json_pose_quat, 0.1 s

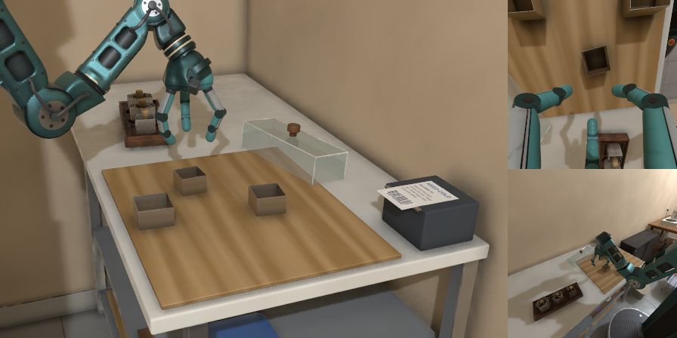R 391 -249 106, 1 0 -100, -10 100 0, 69, tips 0 -43 152, 37 21 152, -37 21 152. Camera -629 -808 541, 85 35 -40, 39 -92 2
{"arm": {"position": [0.391, -0.249, 0.106], "rotation": [0.004, -0.048, 0.999, 0.000], "gripper": 0.069, "thumb": [0.000, -0.043, 0.152], "index": [0.037, 0.021, 0.152], "middle": [-0.037, 0.021, 0.152]}}

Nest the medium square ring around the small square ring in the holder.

{"arm": {"position": [0.361, -0.268, 0.097], "rotation": [-0.001, 0.031, 1.000, 0.002], "middle": [-0.038, 0.022, 0.152]}}
